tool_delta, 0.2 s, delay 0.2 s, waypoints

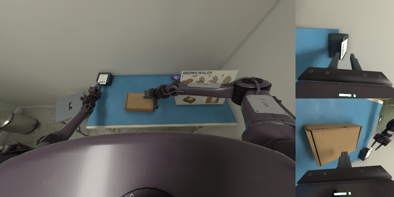R -25 660 368, -61 76 24, -79 -59 -15, 0. L -422 700 505, 1 24 97, 0 -97 24, 35. Base. Camera 798, 0 88 48, 100 0 0

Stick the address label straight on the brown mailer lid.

R499499500499500500504 L499489543500500500500 B499500500
